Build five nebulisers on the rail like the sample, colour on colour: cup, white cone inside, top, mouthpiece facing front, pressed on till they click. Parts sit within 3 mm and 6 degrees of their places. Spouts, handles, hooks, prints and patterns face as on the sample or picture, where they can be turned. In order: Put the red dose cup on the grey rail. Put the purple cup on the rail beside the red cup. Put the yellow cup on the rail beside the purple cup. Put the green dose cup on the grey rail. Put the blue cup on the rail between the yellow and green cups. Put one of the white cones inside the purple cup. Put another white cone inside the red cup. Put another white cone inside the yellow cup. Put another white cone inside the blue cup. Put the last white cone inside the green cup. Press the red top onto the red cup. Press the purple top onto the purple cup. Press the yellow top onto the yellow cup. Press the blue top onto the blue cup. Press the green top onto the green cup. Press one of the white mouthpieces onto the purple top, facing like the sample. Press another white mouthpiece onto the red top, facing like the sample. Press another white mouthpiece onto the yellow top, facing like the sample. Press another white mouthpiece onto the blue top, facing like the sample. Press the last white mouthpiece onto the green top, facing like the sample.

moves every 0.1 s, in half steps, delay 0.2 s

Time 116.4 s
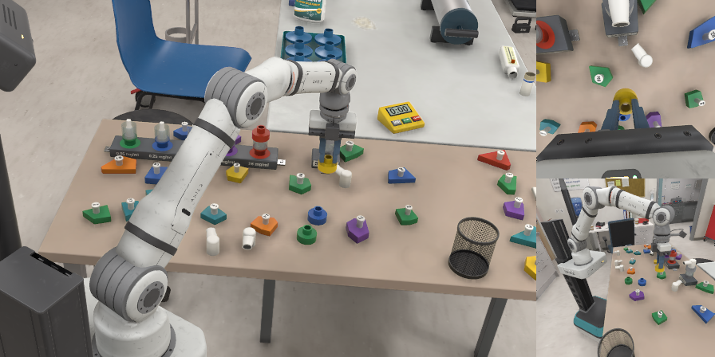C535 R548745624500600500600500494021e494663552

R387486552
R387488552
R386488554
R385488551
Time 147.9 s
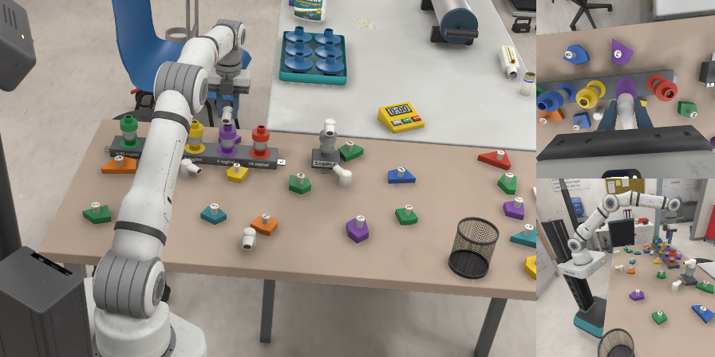C535 R487741662501600500600499494029e467671572

R504510498
R504516498
R501518498
R500518500
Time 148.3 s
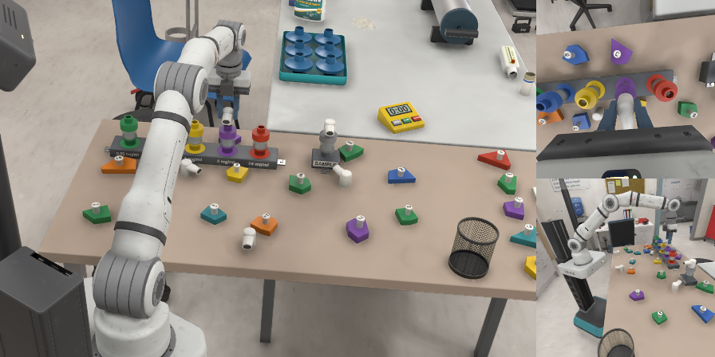C535 R487742662501600500600499493029e467671572

R500520500
R500520500
R500520500
R500522500
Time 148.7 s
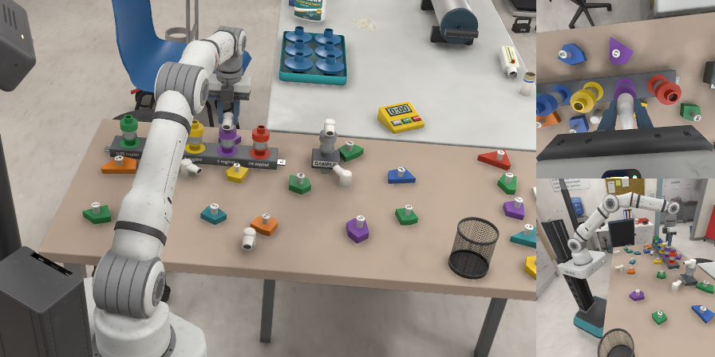C535 R487746662501600500600499493029e467672572

R503528499
R503530499
hold
hold
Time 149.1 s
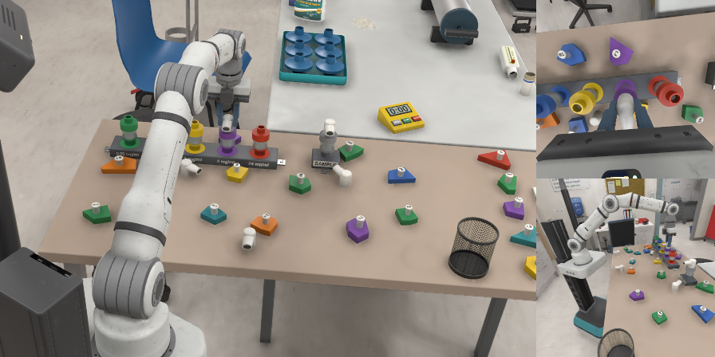C535 R487747662501600501600500493029e467672572

R501516498
R501504498496498500510
R501500498497498501509
hold
hold
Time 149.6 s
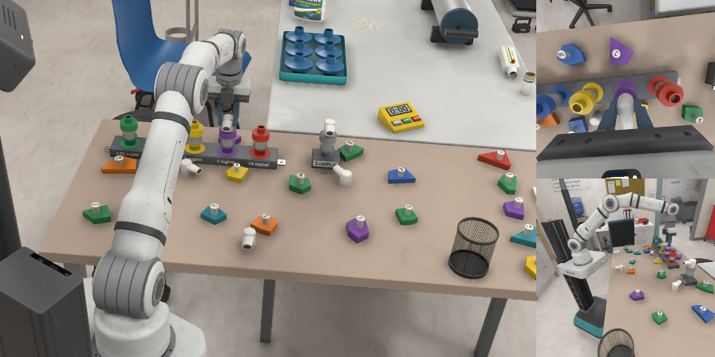C535 R487747662501600501600500493029e467672572

hold
hold
R500488500
R500474500
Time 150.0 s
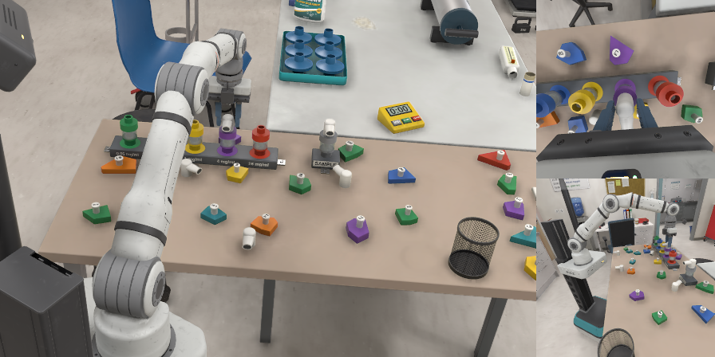C535 R487747662500600500600500494038e467672572

R503458499
R509448496500502500506
R531458490500514500500
R557474482498526499500
